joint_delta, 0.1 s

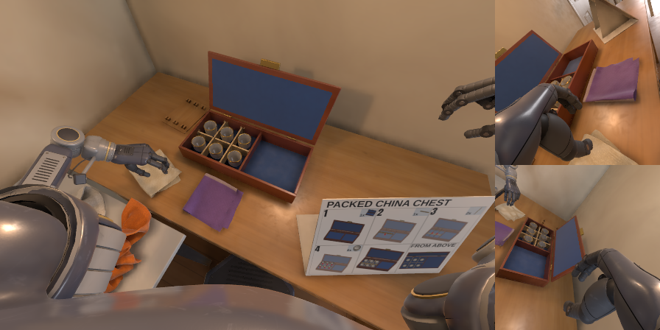R joints 62 66 -20 86 93 -115 -38, 428 -360 1199, 15 21 -97, 55 79 26, 42, tips 15 18 125, 24 75 125, 6 75 125, -10 40 66, -21 39 60. L joints 94 59 -90 77 110 -84 -92, 369 373 899, 6 -22 -97, -32 92 -23, 52, tips 15 -14 124, 24 -81 125, 6 -81 125, -10 -40 66, -21 -39 59. Torso joints 631. Base. Head 9 59. Camera 100 11 1477, 51 8 -86, 16 -99 0

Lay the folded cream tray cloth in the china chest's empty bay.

R500500500500500500500501t500500500i500500500m500500500l500500500 L539499499508490540530499t500500500i500500500m500501500r500500500l500500500 B500500500
